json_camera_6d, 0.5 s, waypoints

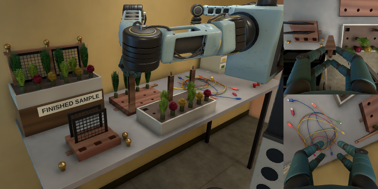R 308 -268 1311, 0 91 41, -99 5 -11, 32, tips 19 -24 131, 19 24 131, -19 24 131, -19 -24 131. L -31 -79 858, 0 91 40, 80 -24 54, 17, tips 19 16 130, 19 -18 131, -19 -5 127, -19 6 127. Base. Camera 552, 0 -91 -41
{"right": {"position": [0.308, -0.268, 1.311], "rotation": [0.121, 0.411, -0.904, -0.993, 0.051, -0.109], "gripper": 0.032, "thumb": [0.019, -0.024, 0.131], "index": [0.019, 0.024, 0.131], "middle": [-0.019, 0.024, 0.131], "ring": [-0.019, -0.024, 0.131]}, "left": {"position": [-0.031, -0.079, 0.858], "rotation": [-0.594, -0.326, 0.735, 0.804, -0.238, 0.544], "gripper": 0.017, "thumb": [0.019, 0.016, 0.130], "index": [0.019, -0.018, 0.131], "middle": [-0.019, -0.005, 0.127], "ring": [-0.019, 0.006, 0.127]}, "base": [0.000, 0.000, 0.000]}

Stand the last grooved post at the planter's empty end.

{"right": {"position": [0.308, -0.268, 1.312], "rotation": [0.121, 0.410, -0.904, -0.993, 0.051, -0.110], "gripper": 0.032, "thumb": [0.019, -0.024, 0.131], "index": [0.019, 0.024, 0.131], "middle": [-0.019, 0.024, 0.131], "ring": [-0.019, -0.023, 0.131]}, "left": {"position": [0.026, -0.111, 0.938], "rotation": [-0.601, -0.329, 0.728, 0.799, -0.246, 0.548], "gripper": 0.002, "thumb": [0.019, 0.004, 0.126], "index": [0.019, 0.003, 0.122], "middle": [-0.019, 0.002, 0.123], "ring": [-0.019, -0.001, 0.123]}, "base": [0.000, 0.000, 0.000]}
